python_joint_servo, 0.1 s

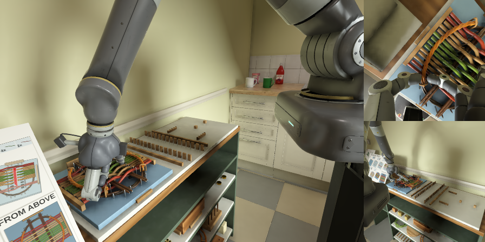R joints -19 44 -5 106 -11 21 91, 634 126 58, 22 -3 -97, 24 -97 9, 12, tips 0 -19 158, 30 124 157, 0 16 160, -30 123 159. Torso joints 839. Base. Camera 309 518 390, 20 -93 -31, -98 -20 -4
arm.servo_j([-0.326, 0.766, -0.086, 1.847, -0.190, 0.372, 1.582])
arm.gripper.move(0.012)
arm.move_thumb(0.000, -0.019, 0.158)
arm.move_index(0.030, 0.124, 0.157)
arm.move_middle(0.000, 0.016, 0.160)
arm.move_ring(-0.030, 0.123, 0.159)
torso.move(0.839)
base.move(0.000, 0.000, 0.000)

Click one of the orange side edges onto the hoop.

arm.servo_j([-0.309, 0.755, -0.066, 1.850, -0.231, 0.383, 1.610])
arm.move_ring(-0.030, 0.124, 0.158)
